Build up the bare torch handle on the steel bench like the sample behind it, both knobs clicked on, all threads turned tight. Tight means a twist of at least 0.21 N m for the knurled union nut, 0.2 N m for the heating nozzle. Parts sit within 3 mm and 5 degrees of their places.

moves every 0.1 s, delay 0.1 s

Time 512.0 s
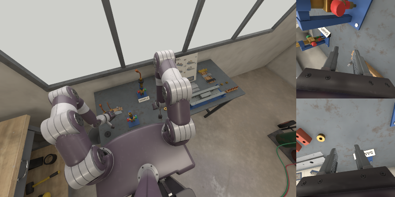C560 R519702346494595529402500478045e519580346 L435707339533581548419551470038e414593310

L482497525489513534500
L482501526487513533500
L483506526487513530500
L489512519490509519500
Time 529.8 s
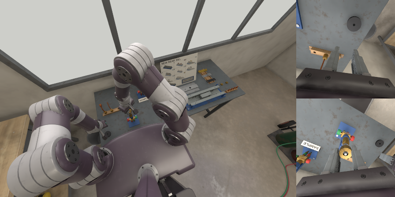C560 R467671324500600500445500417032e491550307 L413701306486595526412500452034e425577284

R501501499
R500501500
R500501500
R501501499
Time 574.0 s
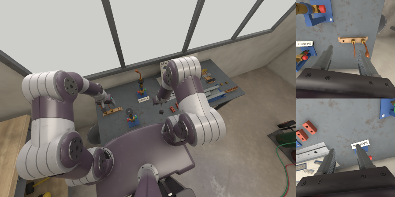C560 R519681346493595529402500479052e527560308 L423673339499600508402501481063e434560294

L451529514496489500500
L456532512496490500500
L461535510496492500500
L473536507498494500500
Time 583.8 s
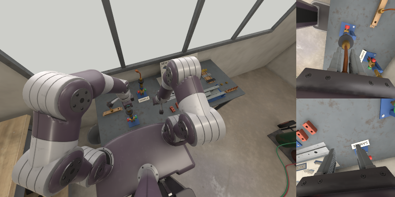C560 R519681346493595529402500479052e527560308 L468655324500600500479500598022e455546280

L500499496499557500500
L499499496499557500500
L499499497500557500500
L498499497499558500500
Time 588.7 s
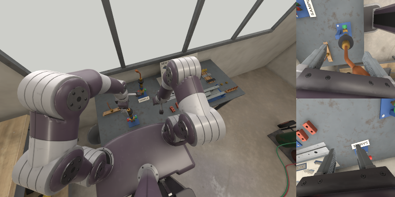C560 R519681346493595529402500479052e527560308 L465655324500600500524500403094e454546280

L501500497500445501500
L502499497500446501500
L502499497501455500500
L500499498501477500500
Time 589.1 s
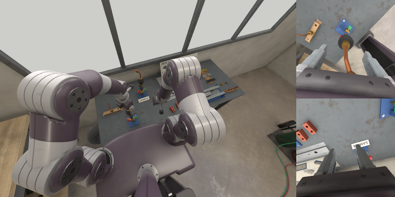C560 R519681346493595529402500479052e527560308 L466655323500600500588500452094e454545279

L499499499500494500500
hold
L500500499500500500500
hold
hold
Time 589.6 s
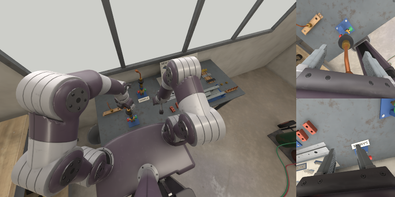C560 R519681346493595529402500479052e527560308 L466655323500600500589500454094e454545279

hold
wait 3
L499499499500500500460
L499499499500500500460
L500500499500500500460
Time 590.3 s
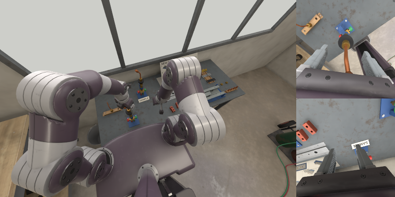C560 R519681346493595529402500479052e527560308 L466655323500600500588500453058e454545279

L500500499500500500460
L499499499500500500467
L499499499
L499499499500509500500
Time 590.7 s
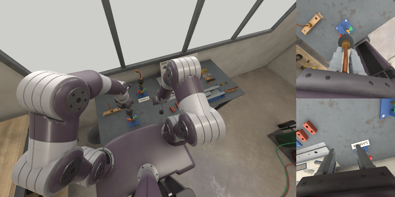C560 R519681346493595529402500479052e527560308 L466655323500600500588500453022e454545279

L498499500500530500500
L498499501500547500500
L498499501500554500500
L499499501500554499500
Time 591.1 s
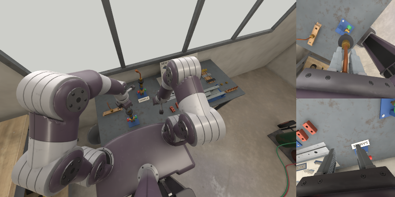C560 R519681346493595529402500479052e527560308 L465655323500600500545500411022e454546279

L500499501500554499500
L500499501500554500500
L500499501500554500500
L501499501500555500500
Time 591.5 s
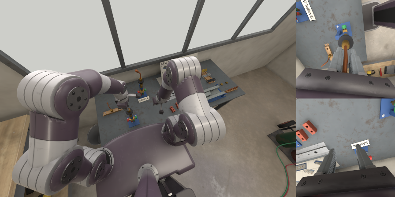C560 R519681346493595529402500479052e527560308 L465655324500600500474500403022e454546280

L502499501500555500500
L502499500500554500500
L502499500500555500500
L503499499500554500500
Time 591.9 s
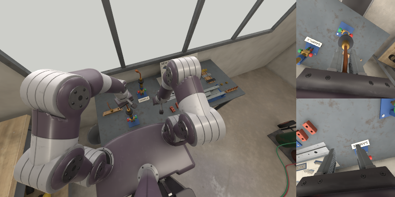C560 R519681346493595529402500479052e527560308 L466655325500600500411500455022e455546281

L503499498500554499500
L503499498499554499500
L502499497500554500500
L502499497500554499500
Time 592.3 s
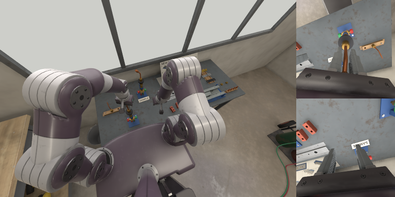C560 R519681346493595529402500479052e527560308 L467655325500600500407500536022e455546281

L502499496500554499500
L501499496500554499500
L500499496500554500500
L500499495500555500500
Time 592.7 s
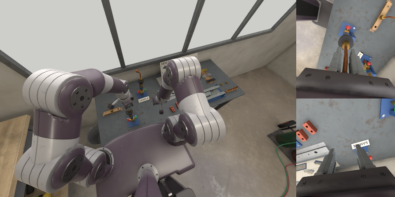C560 R519681346493595529402500479052e527560308 L468656324500600500474500596022e455546280

L499499496499555500500
L499499496499554500500
L498499496500555499500
L498499496499554499500
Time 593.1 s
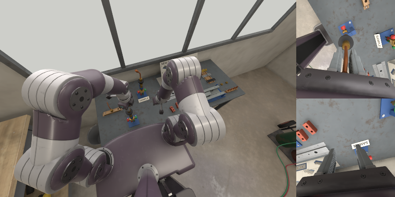C560 R519681346493595529402500479052e527560308 L468656323500600500554500584022e455546280

L497499497499554500500
L497499497500555500500
L497499498500555500500
L497499498500546499500
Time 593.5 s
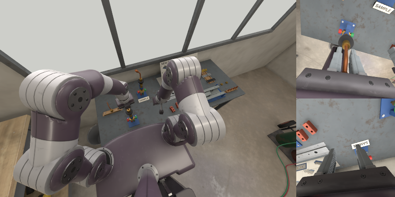C560 R519681346493595529402500479052e527560308 L467656322500600500599500516022e455545279

L498499499500524500500
L499499499500507500500
hold
L499499499500500500500
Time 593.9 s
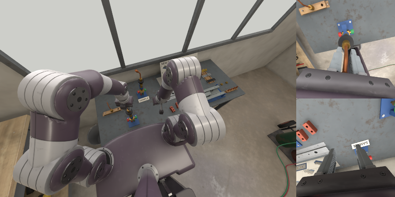C560 R519681346493595529402500479052e527560308 L466656322500600500600500494022e455545280

hold
L499499499500500500540
L499499499500500500540
L499499499500500500540
L500499499500500500532
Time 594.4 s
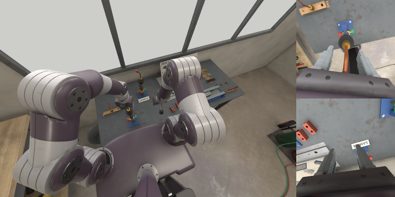C560 R519681346493595529402500479052e527560308 L466656322500600500600500494073e455545280

hold
L500500499
L500500499500491500500
L501500499500470500500
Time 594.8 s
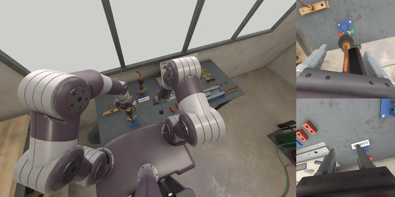C560 R519681346493595529402500479052e527560308 L466656322500600500600500500094e455545280

L502499499500453500500e500502498
L502499499501447500500
L502499500501445501500
L502499501500446500500
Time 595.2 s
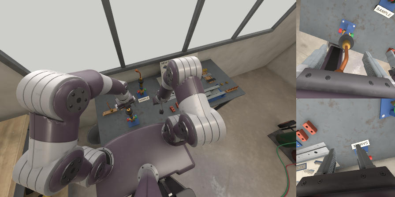C560 R519680346493595529402500479052e527559308 L468655323500600500564500577094e455545279

L501500501500446500500
L500500501500446500500
L500499501500446500500
L500499502500445501500
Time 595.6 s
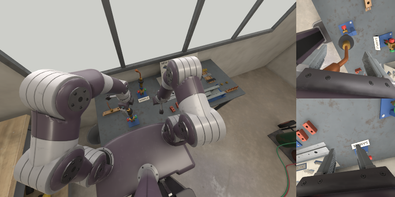C560 R519680346493595529402500479052e527559308 L468655324500600500497500600094e455545280

L499499502500445501500
L499499502500446500500
L498500501501446500500
L498500500501446500500
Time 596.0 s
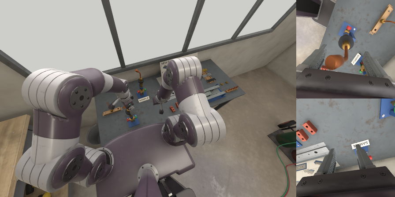C560 R519680346493595529402500479052e527559308 L467655325500600500423500564094e455546281

L497499500500446500500
L497499500500445500500
L497499499500445500500
L497499498500445500500
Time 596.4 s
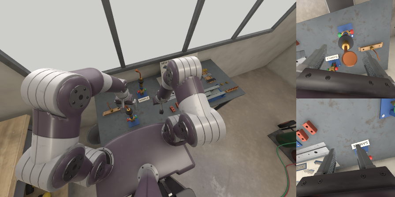C560 R519680346493595529402500479052e527559308 L466655325500600500401500486094e455546281

L498499498500446501500
L498500498500446501500
L498500497501446500500
L498499497501446500500
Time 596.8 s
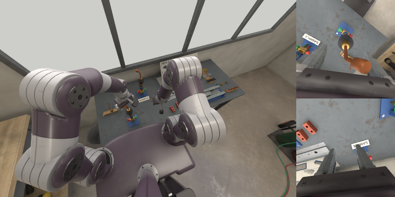C560 R519680346493595529402500479052e527559308 L465655324500600500453500412094e454545280

L498499496500446500500
L499499496500446500500
L500499496500445501500
L501500497500445501500
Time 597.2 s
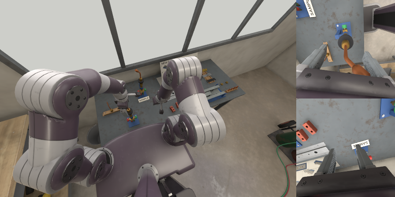C560 R519680346493595529402500479052e527559308 L465655323500600500534500406094e454545280

L501500497501446500500
L501499497501446500500
L502499497500454500500
L501500498500476500500
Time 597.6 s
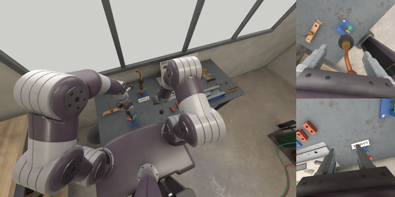C560 R519680346493595529402500479052e527559308 L466655322500600500585500448094e454545279

hold
hold
L500499499500500500460
L500499499500500500460
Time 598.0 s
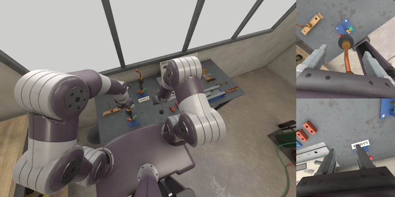C560 R519680346493595529402500479052e527559308 L466655322500600500588500453082e454545279

L500499499500500500460
L500499499500500500460
L499499499500500500460
L499499500500500500490
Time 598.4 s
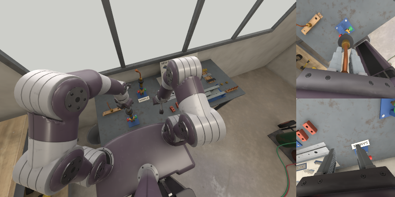C560 R519680346493595529402500479052e527559308 L466655322500600500588500453022e454545279

L499499500500502500490
L499499500500519500490
L498500501500541500500
L498500502500551500500
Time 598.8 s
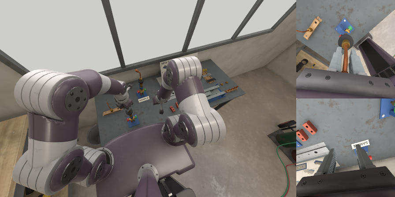C560 R519680346493595529402500479052e527559308 L466655323500600500570500429022e454545279

L499500502500554500500
L499500502499555500500
L500500502499554500500
L501500502500554499500
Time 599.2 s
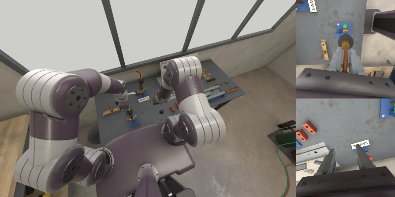C560 R519680346493595529402500479052e527559308 L465655324500600500494500400022e454545280

L502500502500554499500
L502500502500555500500
L503500501500555500500
L503500500500555500500
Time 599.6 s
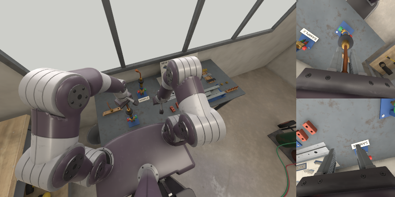C560 R519680346493595529402500479052e527559308 L466655325500600500422500438022e455546281

L504500500499554500500
L504500499499554500500
L504500498500554499500
L504500497500555499500
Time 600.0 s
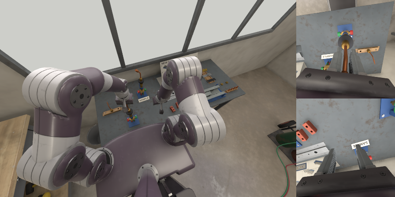C560 R519680346493595529402500479052e527559308 L467655325500600500401500516022e455546281

L503500497500555500500
L503500496500555500500
L502500495499554500500
L502500495499554500500
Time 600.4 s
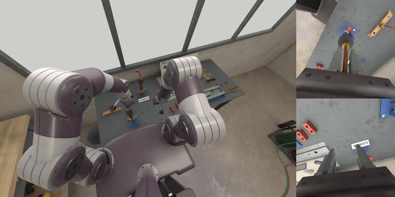C560 R519680346493595529402500479052e527559308 L468655325499600500454500589022e456546281

L501500495499554499500
L500500494499554499500
L499500494499554500500
L498500495499554500500
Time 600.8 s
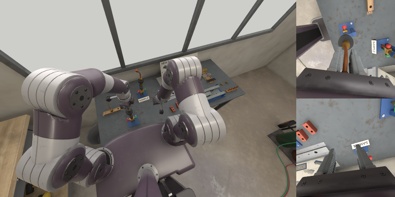C560 R519680346493595529402500479052e527559307 L468655323499600500535500594022e456545280

L498500495499555499500
L497500496499555499500
L497500496500555500500
L496500497500555500500
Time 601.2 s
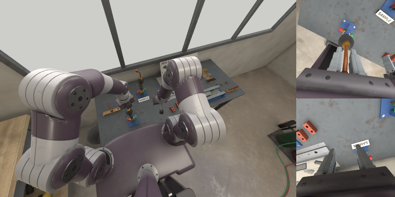C560 R519680346493595529402500479052e527559308 L467655322499600500589500547022e455545280

L496499498500553499500
L497499499500535500500
L498499499500513500500
hold
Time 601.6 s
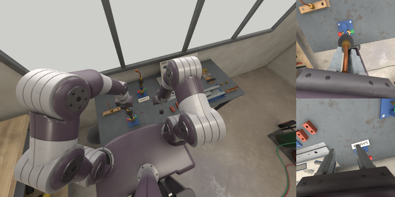C560 R519680346493595529402500479052e527559308 L466655322500600501600501495022e455545279

L499499499500500500500
L499499499500500500540
L499499499500500500540
L499499499500500500540
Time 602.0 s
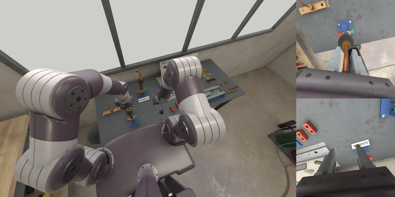C560 R519680346493595529402500479052e527559308 L466655322499600500600501495058e455545279

L500500499500500500536
L500500499
hold
L500499499500498500500
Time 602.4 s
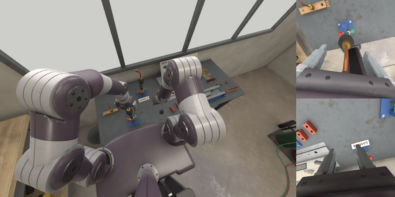C560 R519680346493595529402500479052e527559308 L466655322499600500600501495094e455545280

L500499501500482500500
L500499503500462500500
L499500504501451500500
L497500504501449501500
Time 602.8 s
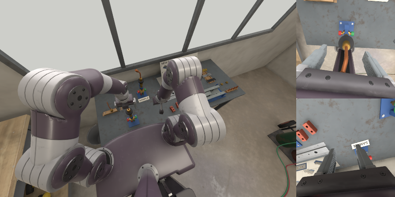C560 R519680346493595529402500479052e527559308 L466655324499600500586500551094e455545280

L495499503500449501500
L495499501500449500500
L496499498501449500500
L497499496501449501500
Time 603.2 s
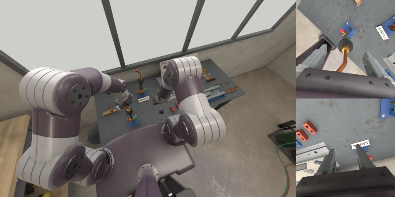C560 R519680346493595529402500479052e527559308 L464655324499600500525500597094e454545281

L499500495500449501500
L500500495500448500500
L501499495500448500500
L502499495500448501500
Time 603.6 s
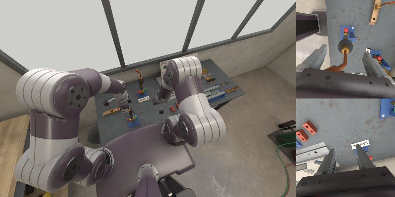C560 R519680346493595529402500479052e527559308 L465655323499600499448500586094e454545280

L502499496500449501500
L503500496501451500500
L502500497501467500500
L500499499500488500500
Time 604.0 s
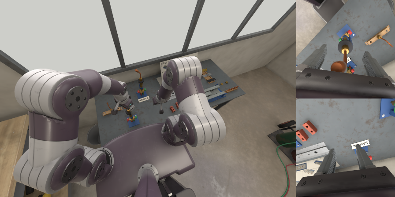C560 R519680346493595529402500479052e527559308 L466655322499600500410500544094e454545279

hold
hold
L500500499500500500460
L500500499500500500460
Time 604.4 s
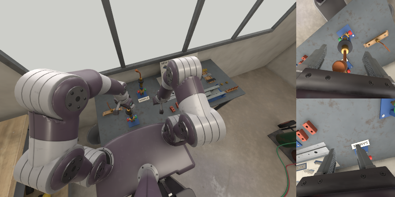C560 R519680346493595529402500479052e527559308 L466655322499600499409500542067e455545279

L500499499500500500460
L500499499500500500460
L500499499500500500460
L499499499500500500477
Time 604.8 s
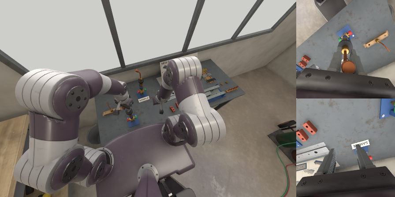C560 R519680346493595529402500479052e527559308 L466655322499600499409500542022e455545280

hold
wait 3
L500499499500502500500
L499499500500516500500
L498499501500534499500
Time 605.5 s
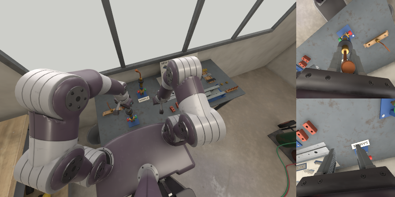C560 R519680346493595529402500479052e527559308 L466655322499600499411500546022e455545279

L498499501500536499500
L498499501500527500500
L499499501500521500500
L499499501500519500500
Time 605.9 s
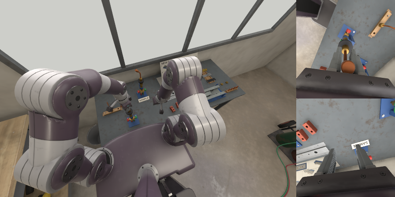C560 R519680346493595529402500479052e527559308 L465655322499600500442500582022e454545280

L499499501500516500500
L500499500500513500500
L500499500500511500500
L500499500500509500500
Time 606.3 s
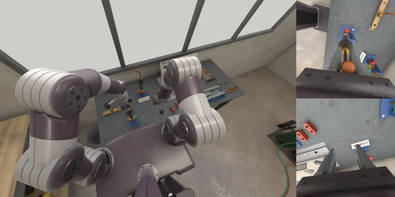C560 R519680346493595529402500479052e527559308 L465655323499600500462500592022e454545280

hold
hold
L499499500499504500500
L499499501499506500500
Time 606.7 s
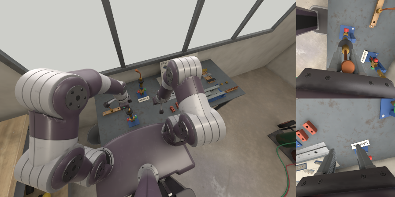C560 R519680346493595529402500479052e527559308 L464655323499600500468499595022e454545280

L500499501500506499500
L499499501500506499500
hold
hold
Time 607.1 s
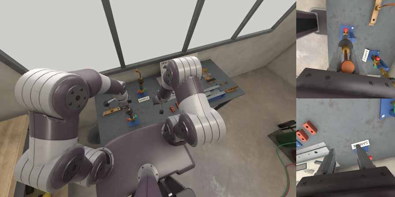C560 R519680346493595529402500479052e527559308 L464655323499600501474499597023e454545280

hold
L499500500500500500500
hold
hold
